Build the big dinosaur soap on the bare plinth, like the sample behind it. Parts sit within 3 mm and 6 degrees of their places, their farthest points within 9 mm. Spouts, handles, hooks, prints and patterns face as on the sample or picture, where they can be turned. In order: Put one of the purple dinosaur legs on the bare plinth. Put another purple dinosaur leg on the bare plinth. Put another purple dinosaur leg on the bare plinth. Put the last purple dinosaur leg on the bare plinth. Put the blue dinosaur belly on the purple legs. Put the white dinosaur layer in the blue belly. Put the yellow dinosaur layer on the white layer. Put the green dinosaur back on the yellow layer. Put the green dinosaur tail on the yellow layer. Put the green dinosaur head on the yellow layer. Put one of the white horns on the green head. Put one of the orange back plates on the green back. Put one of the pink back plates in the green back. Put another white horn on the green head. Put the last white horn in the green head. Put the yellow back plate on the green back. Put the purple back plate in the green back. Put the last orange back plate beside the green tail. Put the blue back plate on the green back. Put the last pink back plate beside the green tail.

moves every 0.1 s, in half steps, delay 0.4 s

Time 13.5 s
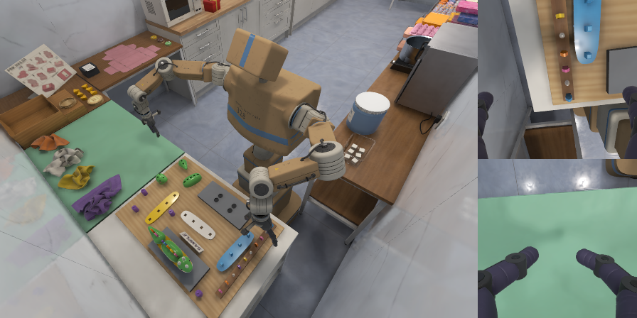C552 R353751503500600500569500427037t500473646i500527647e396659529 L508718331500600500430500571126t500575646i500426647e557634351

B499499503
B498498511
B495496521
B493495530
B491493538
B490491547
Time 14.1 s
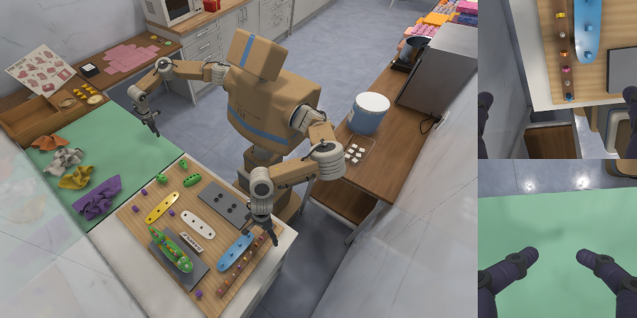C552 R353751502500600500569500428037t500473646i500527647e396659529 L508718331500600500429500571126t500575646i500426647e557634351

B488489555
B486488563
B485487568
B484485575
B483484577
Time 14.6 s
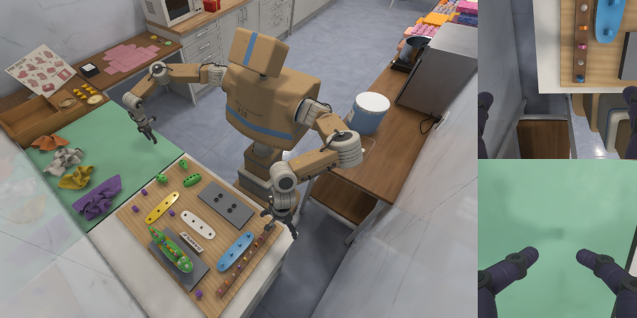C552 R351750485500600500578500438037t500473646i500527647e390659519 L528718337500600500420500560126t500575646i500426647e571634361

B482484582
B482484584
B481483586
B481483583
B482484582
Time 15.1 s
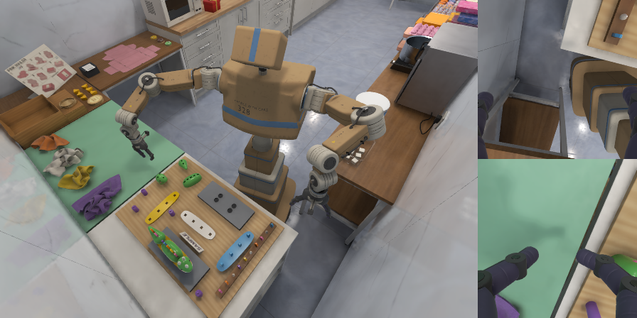C552 R353750451500600500592500460037t500473646i500527647e382659495 L562718354500600500407500538126t500575646i500426647e597634388

B483484581
B483484579
B484485573
B485486569
B486488562
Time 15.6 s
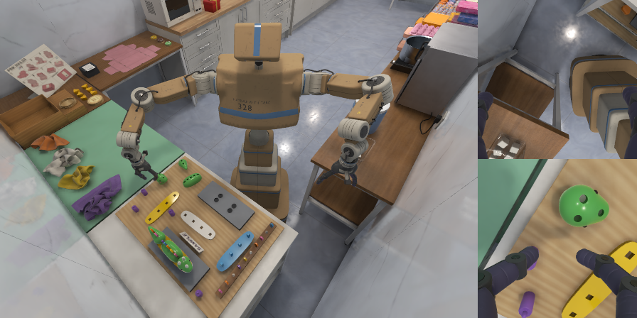C552 R366750414500600500599500490037t500473646i500527647e381659465 L595718385500600500400500508126t500575646i500426647e618634427

B488490555
B489491548
B491492538
B493494530
B496496521
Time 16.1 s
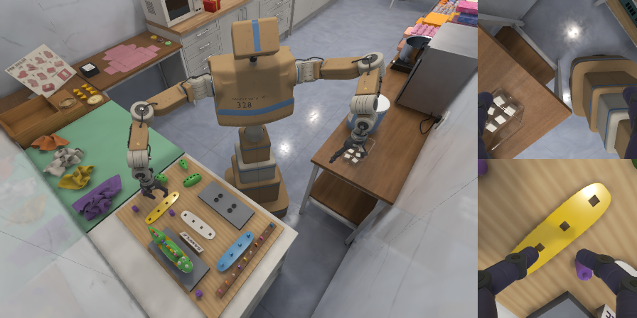C552 R385751388500600500599500515037t500473646i500527647e387659440 L614718417500600500402500483126t500575646i500426647e626634465

B498498512
hold
hold
hold
R501510503
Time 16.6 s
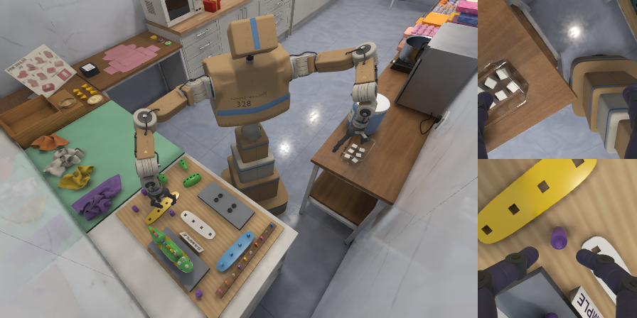C552 R396750378500600500596500526037t500473646i500527647e393659428 L620718433500600500404500471126t500575646i500426647e626634485

R501524503
R502534501
R500534500
R500534500500502500500
R501534503
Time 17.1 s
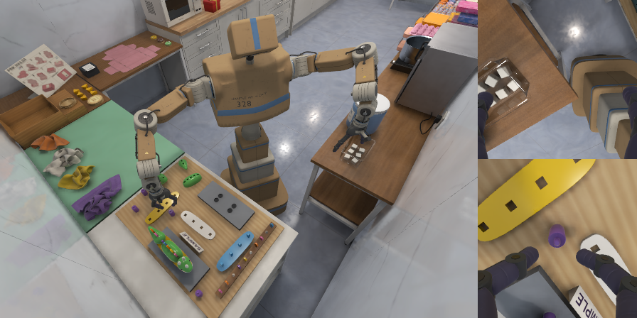C552 R397752377500600500596500527037t500473646i500527647e393659427 L620718433500600500404500471126t500575646i500426647e626634486

R503528503
R501522503
R501516503
R501510503
R501502503
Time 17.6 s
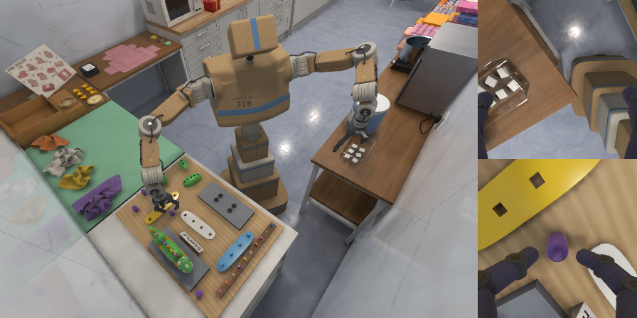C552 R397762377500600501597500526037t500473646i500527647e396665425 L620718433500600500404500471126t500575646i500426647e626634486

hold
hold
hold
Rt500505500i500495500
hold
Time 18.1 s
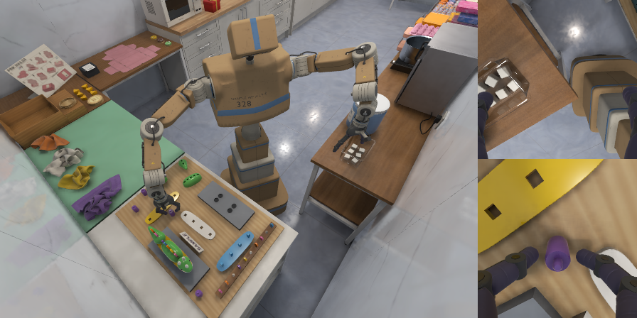C552 R397766377500600500597500526037t500473646i500527647e397668424 L620718433500600500404500471126t500575646i500426647e626634486

Rt500505500i500495500
Rt500505500i500495500
Rt500505500i500495500
Rt500505500i500495500
Rt500501500i500498500
Rt500506497i500490496
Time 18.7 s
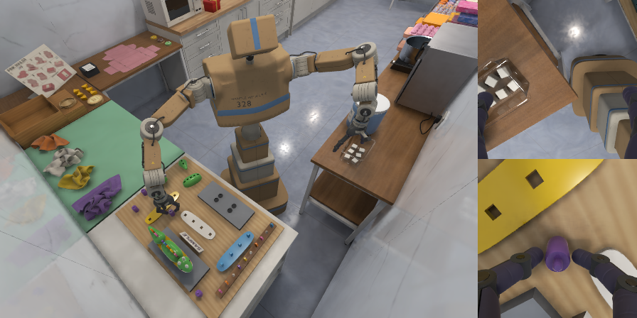C552 R397766377500600500597500526027t500478646i500522647e397668424 L620718433500600500404500471126t500575646i500426647e626634486

R501498503t500512495i500481492
Rt500516493i500476489
Ri500477490
Rt500516494
hold
hold
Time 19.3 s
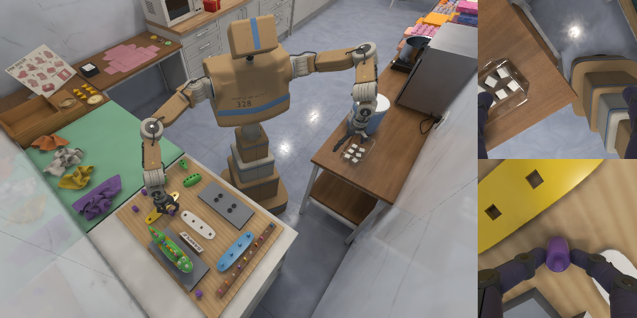C552 R397766377500600500597500526019t500482646i500518646e397668424 L620718433500600500404500471126t500575646i500426647e626634486

R509484504
R520472504
R545468506
R572470510500498500500
R597476512
R616482513500496500500
R622486514500496500500
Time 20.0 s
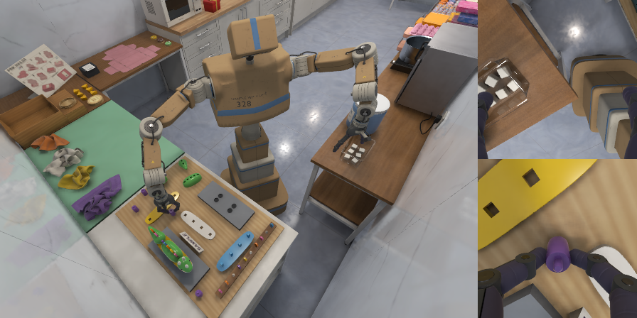C552 R398764377500600500597500526018t500483646i500518646e396666425 L620718433500600500404500471126t500575646i500426647e626634486

R622488514500496500500
R622488514501496498500
R622488514501496498500
R622490514501496498500
R622490514500496500500
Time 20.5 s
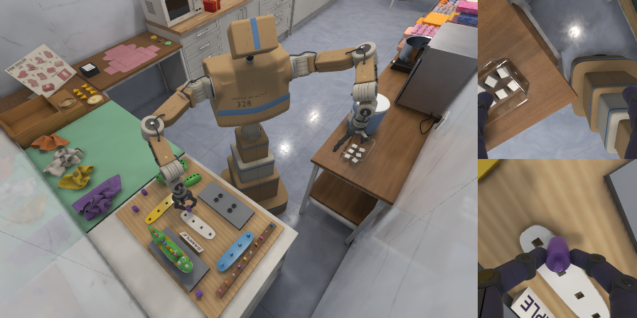C552 R423759379499600500596501528018t500483646i500518646e401663421 L620718433500600500404500471126t500575646i500426647e626634486

R618492512500496500500
R608494512
R589500511501498498500
R568504509
R539508505
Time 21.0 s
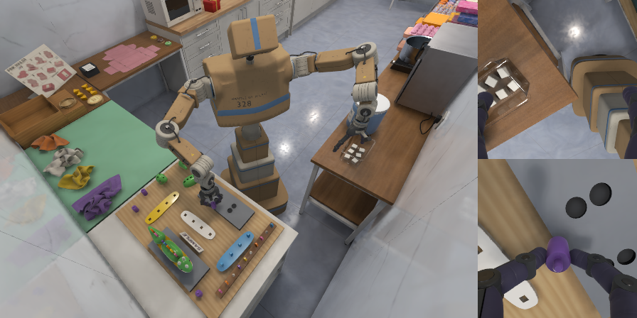C552 R455757382500600500595500531018t500483646i500518646e419664414 L620718433500600500404500471126t500575646i500426647e626634486

R517508505
R503504503
R499500502498500499500
hold
hold
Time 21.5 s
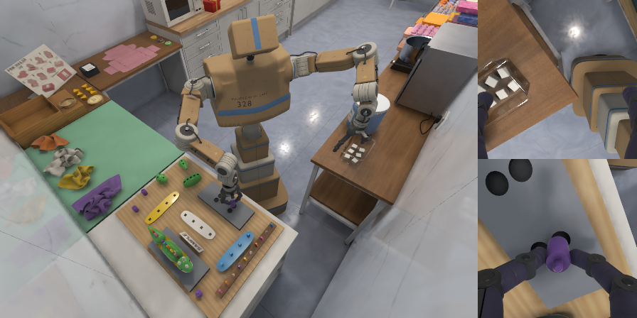C552 R476758383500600500594500533018t500483646i500518646e436666412 L621718433500600500404500471126t500575646i500426647e626634486

hold
hold
R497498503
R495498502
hold
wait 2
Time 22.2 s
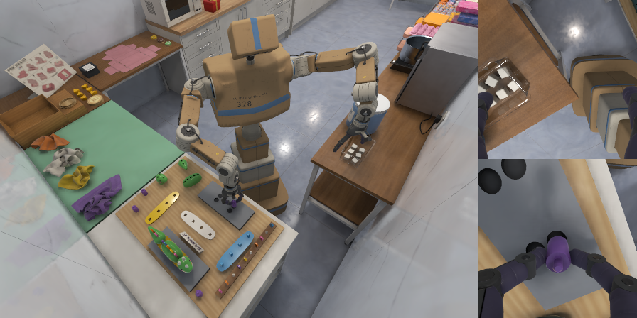C552 R477759383500600500594500533018t500483646i500518646e437667412 L621718433500600500404500471126t500575646i500426647e626634486

R498498504
R498502504
R498506506
R498508506
R497506503
R497506503
R498506504
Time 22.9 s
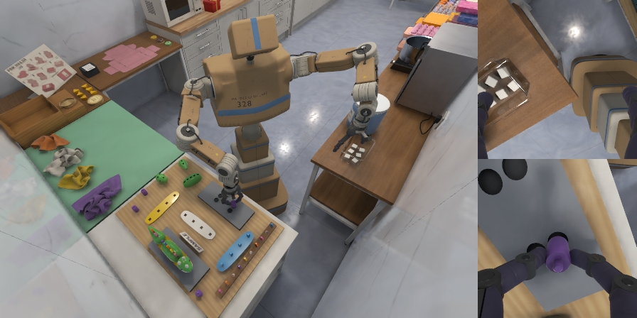C552 R477760383500600500594500533018t500483646i500518646e437667412 L621718433500600500404500471126t500575646i500426647e626634486

R498506504
R498506504
R499506502
R499504502
hold
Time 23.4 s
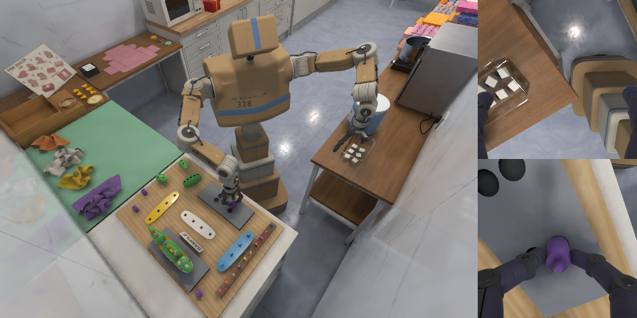C552 R477762384500600500594500533018t500483646i500518646e437669412 L621718433500600500404500471126t500575646i500426647e626634486

hold
R497498501t500508497i500488496
Rt500499500i500499500
R498498504t500498500i500502500
R498494504t500496500i500504500
R497478503t500492500i500508500e506482496
R493460501t500492500i500508500
R477446503499502502500t500495500i500504500e482458501
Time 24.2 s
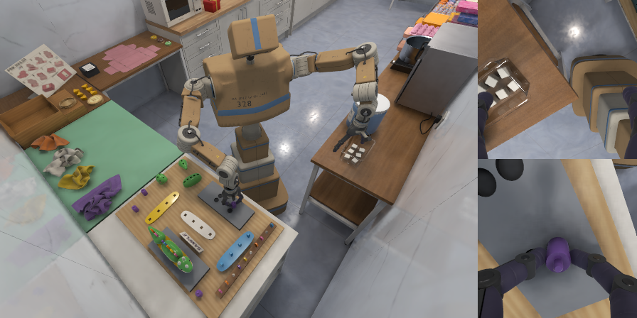C552 R477763384500600500594500533020t500482646i500519646e437670412 L621718433500600500404500471126t500575646i500426647e626634486

R453442504499504502500e462454504
R421454502499510502500e437462506
R393470501497516503500e420470515
R378486502497524503500e414478521
R373496504494530504500e413490527
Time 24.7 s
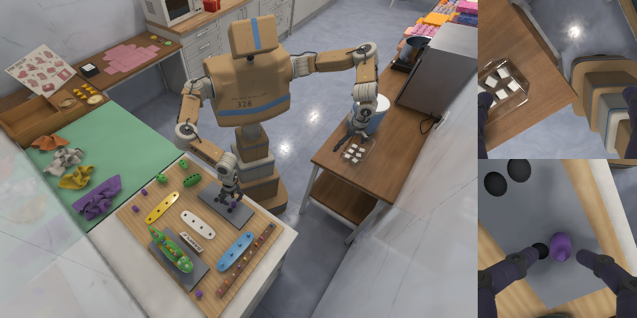C552 R475756384500600499595501532037t500473646i500527646e434664412 L621718433500600500404500471126t500575646i500426647e626634486

R377500503494534504500
R375502504491534505500
R376502503491534505500
R377502503492532503500
R377502503490534502500
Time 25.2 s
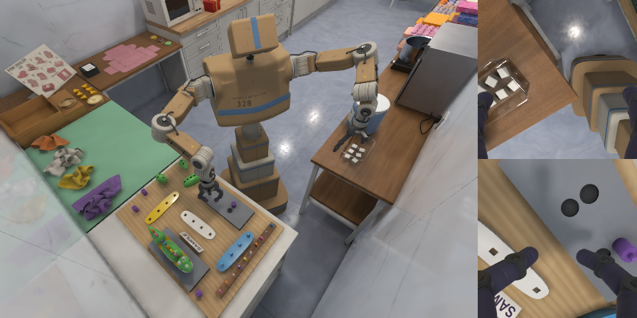C552 R448750384497600496599503516038t500473646i500527646e412656416 L620718433500600500404500471126t500575646i500426647e626634486

R375502504490534502500
R376500503490534502500
R378500502490532502500
R380502502488532504500
R376502503488534504500
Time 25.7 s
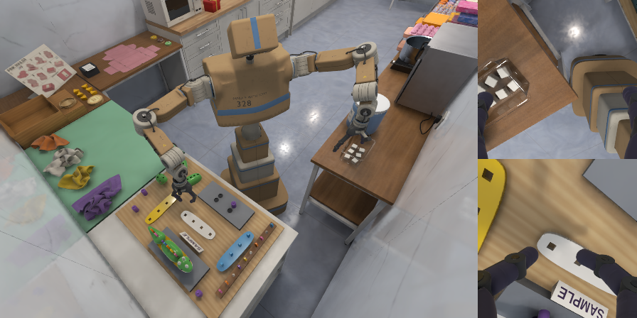C552 R416751384492599491599506485038t500473646i500527646e391659429 L620718433500600500404500471126t500575646i500426647e626634486

R377500503488532502500
R377500503489530500500
R382502503491524501500
R389504502493518501500
R409508501495512502500
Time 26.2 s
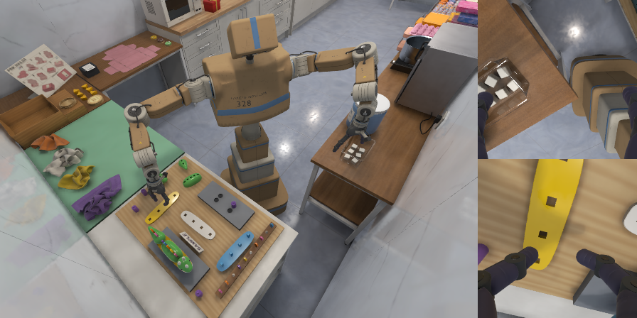C552 R383752384487598484589504455038t500473646i500527646e378662442 L620718433500600500404500471126t500575646i500426647e626634486

R430510501
R461510501
R482510501497500501500
hold
R498498504
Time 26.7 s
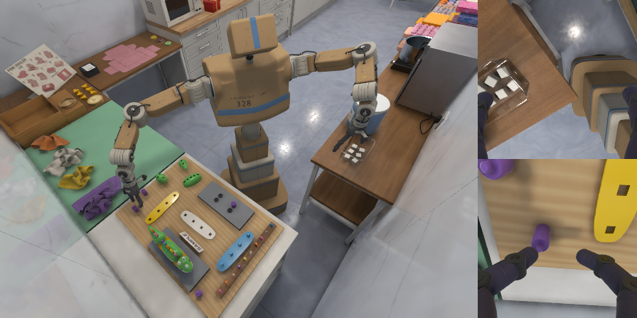C552 R352754384484597481578500438038t500473646i500527646e376665446 L620718433500600500404500471126t500575646i500426647e626634486

hold
hold
hold
hold
R506496502
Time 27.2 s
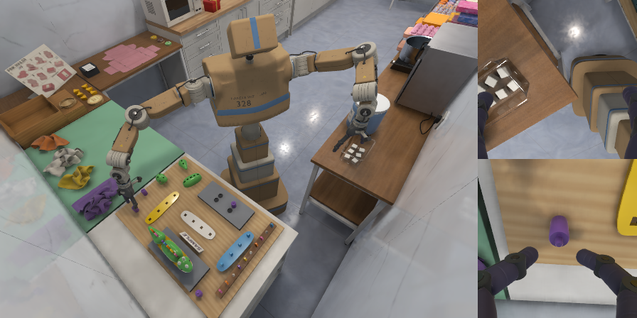C552 R346757384484597480578500438038t500473646i500527646e377666444 L620718433500600500404500471126t500575646i500426647e626634486

hold
R506496502
hold
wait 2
R501510503
R501526503
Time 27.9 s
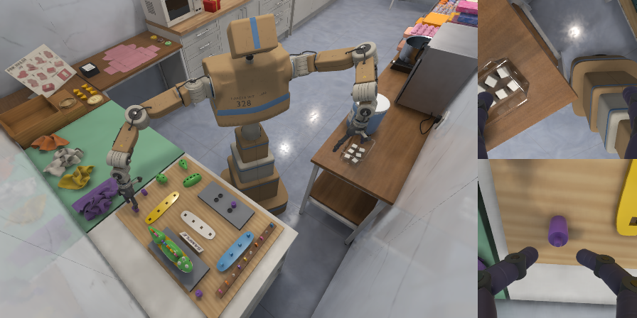C552 R347757384484597480578500438038t500473646i500527646e377666444 L620718433500600500404500471126t500575646i500426647e626634486

R500534504
R501532503
R501522503
R503514503
R503506503
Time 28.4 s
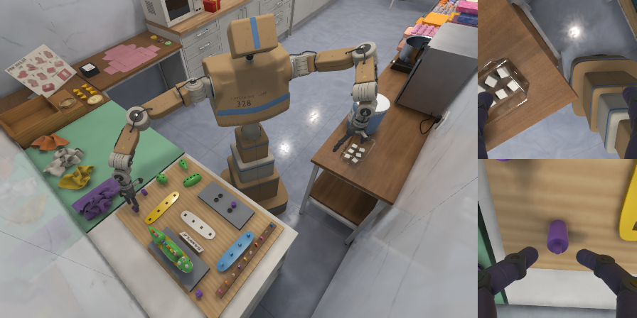C552 R347761384484597480578500438038t500473646i500527646e378667443 L620718433500600500404500471126t500575646i500426647e626634486

hold
R501496503
hold
hold
hold
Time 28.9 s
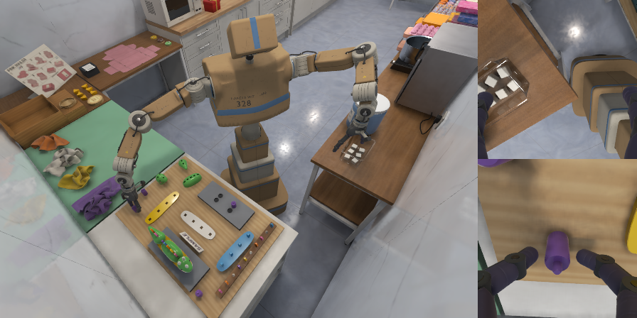C552 R347766384484597480578500438038t500473646i500527646e379670442 L620718433500600500404500471126t500575646i500426647e626634486

Rt500504500i500496500
hold
Rt500504500i500496500
Rt500504500i500496500
Rt500504500i500496500
Rt500504500i500496500
Rt500504500i500496500
Rt500504500i500496500
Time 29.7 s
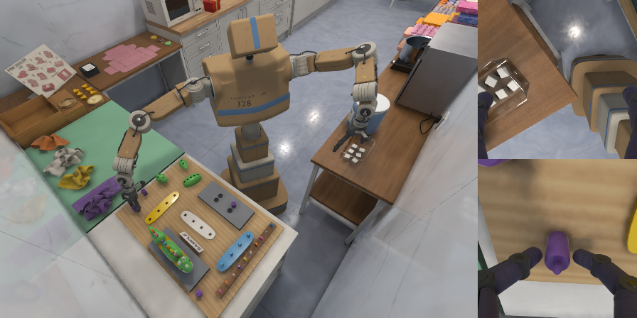C552 R347766384484597480578500438029t500477646i500523646e379670442 L620718433500600500404500471126t500575646i500426647e626634486

Rt500503499i500495498
Rt500508497i500486495
Rt500514494i500478491
Rt500515493i500477490
Rt500516493i500477490
hold
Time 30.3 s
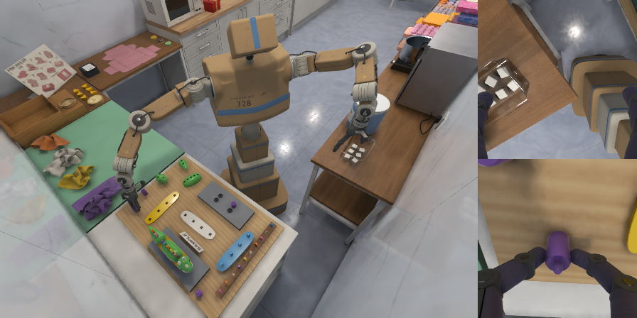C552 R347766384484597480578500438021t500481646i500519646e379670442 L620718433500600500404500471126t500575646i500426647e626634486

Rt500515494
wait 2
R509482504
R522470505
R547468506
R573474511500498500500
R599478511500494500500
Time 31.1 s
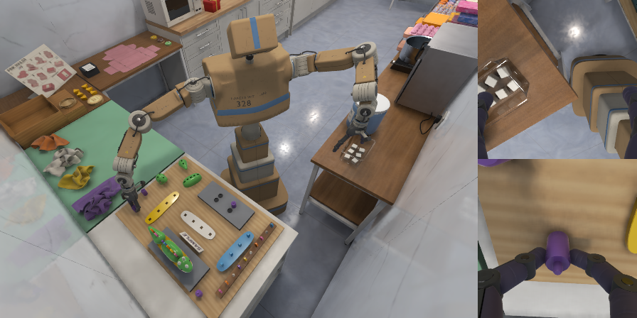C552 R347766384484597480578500438018t500482645i500518646e379670442 L620718433500600500404500471126t500575646i500426647e626634486

R616482513500490500500
R622488514501488498500
R622490514501488498500
R625492513501486498500e517494468
R624492514501486498500e526492459
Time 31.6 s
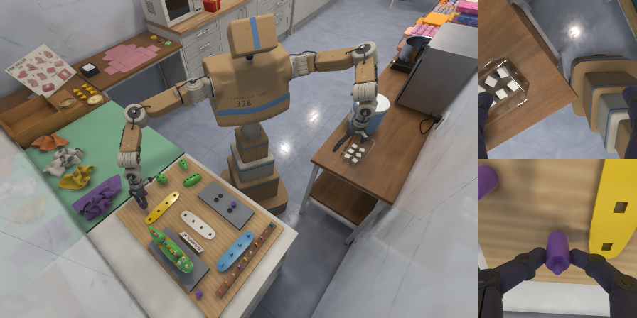C552 R361760385484596479579500439018t500482645i500518646e375666448 L620718433500600500404500471126t500575646i500426647e626634486

R622490514501488498500
R623490516500488500500
R622490514500486500500
R620492513503486499500
R623490512503486499500
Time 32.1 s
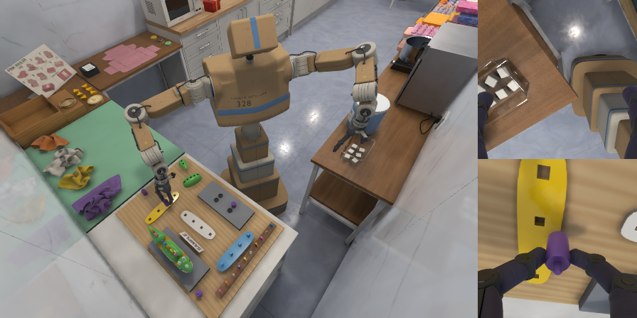C552 R393758388486596477586500448018t500482645i500518646e377665444 L620718433500600500404500471126t500575646i500426647e626634486

R622492514501488498500e581492434
R618492514500490500500
R611496514500492500500
R594502513501494498500e587494458
R570506508e571492471
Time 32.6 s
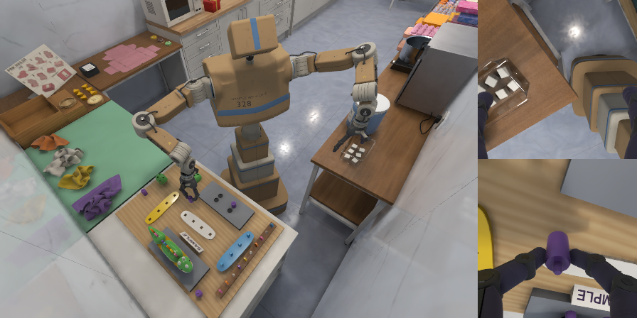C552 R425757391489597477591501459018t500482645i500518646e391665429 L620718433500600500404500471126t500575646i500426647e626634486

R542508504
R519510506
hold
R499500502
hold
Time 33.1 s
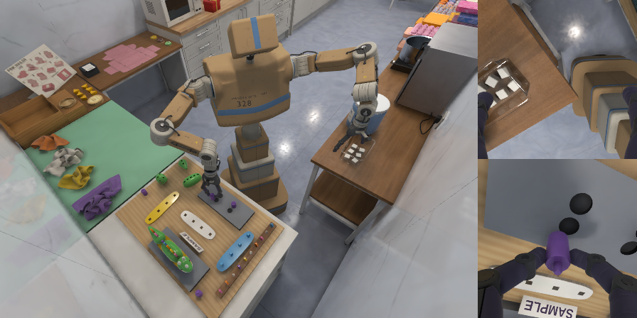C552 R451757393491597476594500465018t500482645i500518646e412662416 L621718433500600500404500471126t500575646i500426647e626634486

hold
hold
hold
R497498503
R495498502
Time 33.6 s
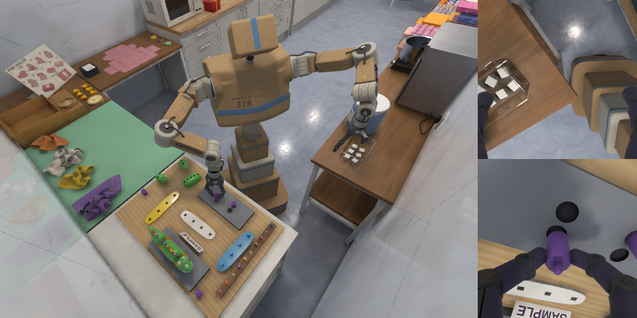C552 R454759393491597476594500465018t500482645i500518646e415664415 L620718433500600500404500471126t500575646i500426647e626634486

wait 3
R499500502499500502500
R501504503
R501506503497500501500
R499506502
R498506504
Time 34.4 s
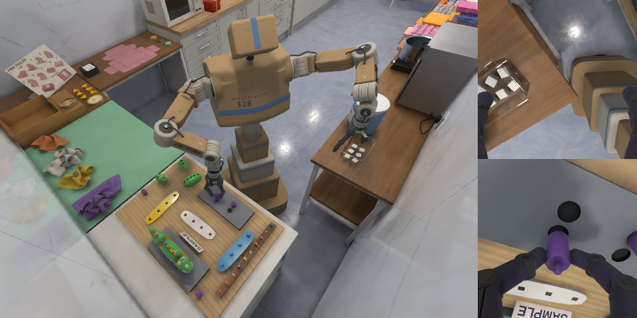C552 R454759393491597476594500465018t500482645i500518646e415664415 L620718433500600500404500471126t500575646i500426647e626634486

R498506504
R499506502
R499506502
R499506502
R499506502
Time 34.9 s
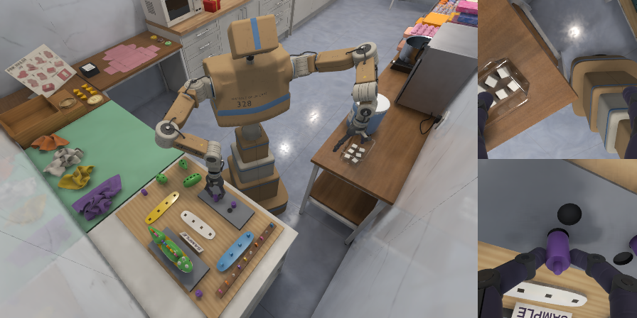C552 R454761393490596475594500465018t500482645i500518646e416665415 L620718433500600500404500471126t500575646i500426647e626634486

R499504502
hold
hold
Rt500508497i500488496
R499498502t500501500i500499500
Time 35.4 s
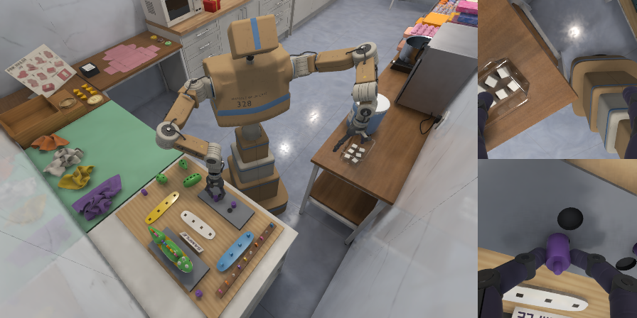C552 R454763393490596475594500465018t500482645i500518646e416667415 L620718433500600500404500471126t500575646i500426647e626634486

Rt500498500i500502500
R499494502t500496500i500504500
R499480502t500492500i500507500
R499462502t500492500i500507500
R499446502t500495500
R494442504e497454503
R476454505e484452508
R453468509502496501500e460468518
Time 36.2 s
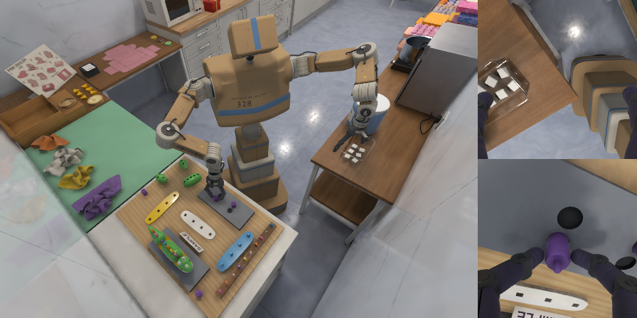C552 R454762393490596475594500465028t500477646i500522646e416666415 L620718433500600500404500471126t500575646i500426647e626634486

R426484513507488503500e436488530
R401494515512480507500
R387500516518472509500
R380504518522464509500
R378508517525458508500
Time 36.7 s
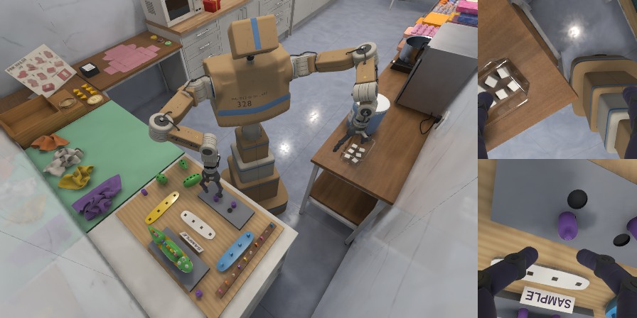C552 R449750394491596475594500466038t500472646i500527646e410656417 L621718433500600500404500471126t500575646i500426647e626634486

R380508518525458508500
R378508519525456508500
R380506518526456506500
R380506518526456504500
R380506518524456504500
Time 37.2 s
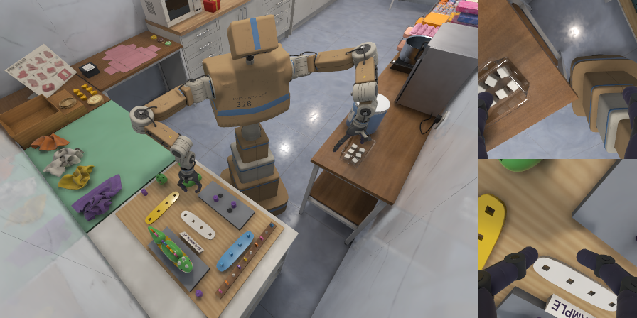C552 R420751398490599488599510493038t500472646i500527646e388657432 L620718433500600500404500471126t500575646i500426647e626634486

R380508518525456502500
R380508518526456500500
R383506516522462500500
R392504516515470500500
R410502513510480502500
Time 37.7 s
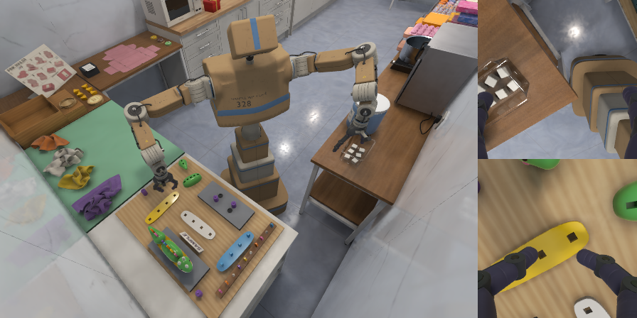C552 R388754403487599507594510534038t500472646i500527646e379661442 L620718433500600500404500471126t500575646i500426647e626634486

R433502511506490502500
R456500508
R474498505
R490498502
hold
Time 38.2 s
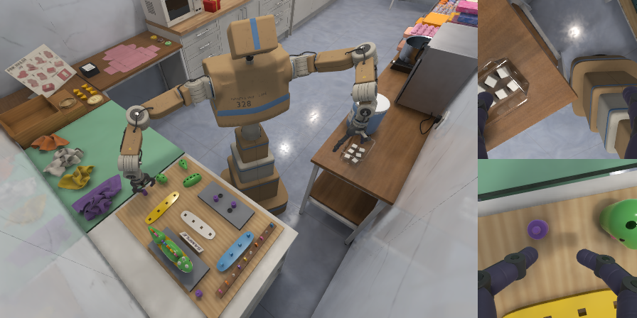C552 R359756407485597520580499560038t500472646i500527646e381663439 L620718433500600500404500471126t500575646i500426647e626634486

hold
hold
hold
hold
R505494504
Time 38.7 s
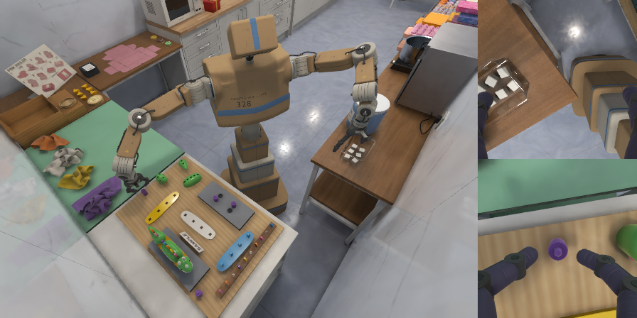C552 R352757408484597521579500561038t500472646i500527646e382664437 L620718433500600500404500471126t500575646i500426647e626634486

hold
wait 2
R503512503
R503528503
R501534503498498499500
R502530501e509528495
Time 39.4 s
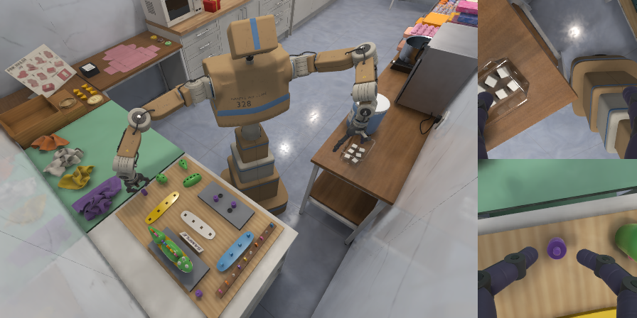C552 R353757408484597521579500561038t500472646i500527646e382664438 L620718433500600500404500471126t500575646i500426647e626634486

R501524503e508530492
R502516505
R503506503
hold
R501496503
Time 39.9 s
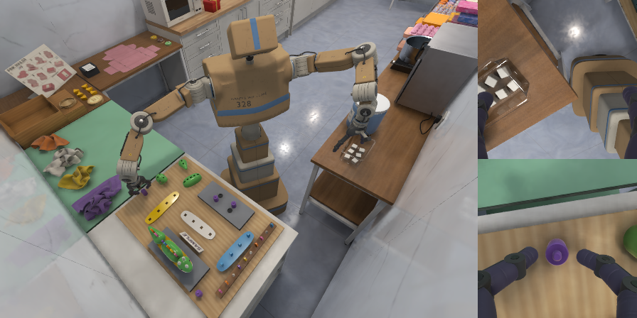C552 R353764408484597520578500562038t500472646i500527646e383668436 L620718433500600500404500471126t500575646i500426647e626634486

hold
Rt500504500i500496500
hold
Rt500504500i500496500
Rt500504500i500496500
Rt500504500i500496500
